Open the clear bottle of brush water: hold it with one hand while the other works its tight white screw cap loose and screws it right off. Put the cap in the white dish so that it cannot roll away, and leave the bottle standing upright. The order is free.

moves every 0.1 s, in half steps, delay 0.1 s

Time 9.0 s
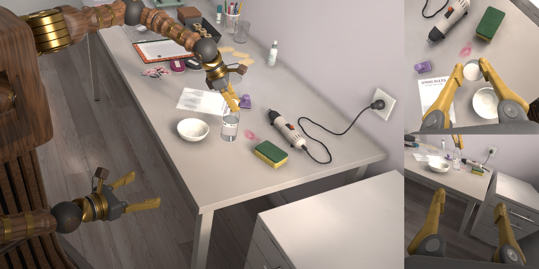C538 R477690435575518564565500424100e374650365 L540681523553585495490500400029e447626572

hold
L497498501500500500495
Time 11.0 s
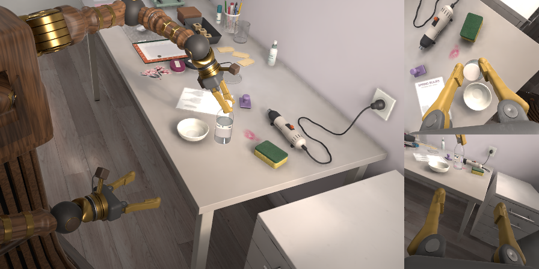C538 R477690435575518564565500424100e374650365 L531675507552584487476500403028e448626572

L424498382499532502500
L422496381499532502500
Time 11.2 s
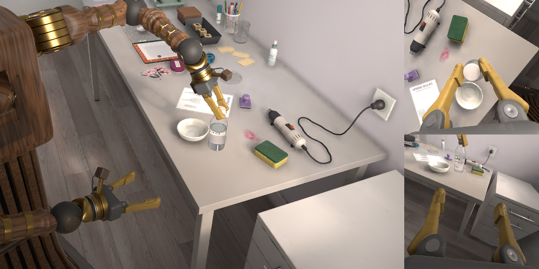C538 R477690435575518564565500424100e375650366 L525675498551585483467501405028e450624570

L421496383499534502500
L421496383500534500500
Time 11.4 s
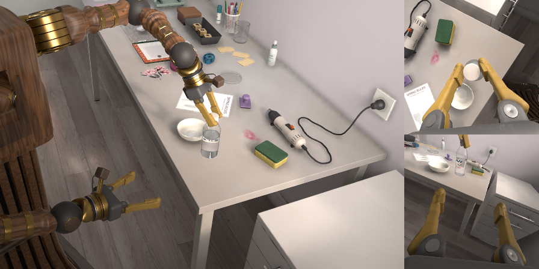C538 R477690435575518564565500424100e374650365 L519675488549585479459501409028e453623568

L421498383498534499500
L421498383498534499500
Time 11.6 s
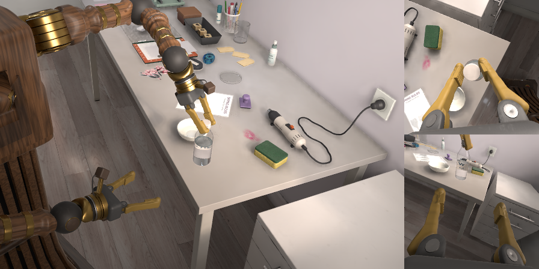C538 R477690435575518564565500424100e374650365 L514674478547585474451501413028e457621565

L420498385499532502500
L420496385499532502500e578462406
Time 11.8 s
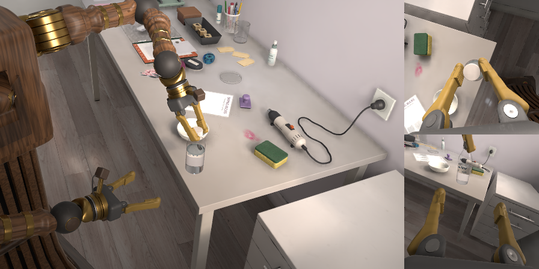C538 R477690435575518564565500424100e374650365 L508675469544584470443501418028e461618561

L420496387499532502500e573464396
L420498387499532502500
